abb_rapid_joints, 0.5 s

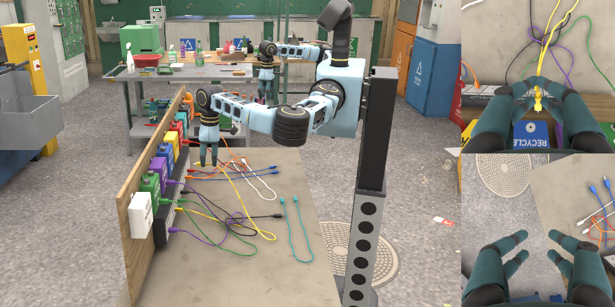R joints 101 80 -90 119 -84 98 130, 401 -330 1116, 2 0 -100, 0 100 0, 30, tips 18 -23 131, 19 24 131, -19 23 131, -19 -24 131. L joints 102 84 -97 114 -90 93 139, 415 385 1085, 5 3 -100, -32 95 1, 0, tips 19 3 131, 19 -6 132, -19 -11 130, -19 11 130. Torso joints 785. Base. Camera -51 1533 1657, 29 -87 -40, -95 -32 -1
T_ROB_R: MoveAbsJ [100.9,79.8,-89.7,119.1,-83.9,97.7,129.9], vmax, fine, tool0;
T_ROB_R: g_MoveTo 30.0;
T_ROB_R: Set_thumb [18.4,-22.7,130.7];
T_ROB_R: Set_index [18.6,23.5,130.9];
T_ROB_R: Set_middle [-18.6,23.1,131.1];
T_ROB_R: Set_ring [-18.6,-23.5,131.0];
T_ROB_L: MoveAbsJ [102.5,84.1,-97.1,114.2,-89.7,92.8,138.7], vmax, fine, tool0;
T_ROB_L: g_MoveTo 0.0;
T_ROB_L: Set_thumb [18.8,2.6,130.7];
T_ROB_L: Set_index [18.6,-6.1,132.0];
T_ROB_L: Set_middle [-18.6,-10.8,130.3];
T_ROB_L: Set_ring [-18.6,10.8,130.3];
Set_torso [784.7];
Set_base [0.0,0.0,0.0];

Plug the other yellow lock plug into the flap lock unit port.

T_ROB_R: MoveAbsJ [100.8,79.9,-89.7,119.3,-83.9,97.5,130.0], vmax, fine, tool0;
T_ROB_R: g_MoveTo 30.3;
T_ROB_R: Set_index [18.6,23.8,130.7];
T_ROB_R: Set_middle [-18.6,23.1,131.2];
T_ROB_R: Set_ring [-18.6,-23.5,131.1];
T_ROB_L: MoveAbsJ [101.9,60.5,-101.4,103.1,-87.7,85.7,147.9], vmax, fine, tool0;
T_ROB_L: Set_thumb [18.8,-33.8,99.1];
T_ROB_L: Set_index [18.6,43.2,75.7];
T_ROB_L: Set_middle [-18.6,36.9,82.5];
T_ROB_L: Set_ring [-18.6,-36.7,82.6];
Set_torso [786.0];
Set_base [-0.1,0.1,0.0];
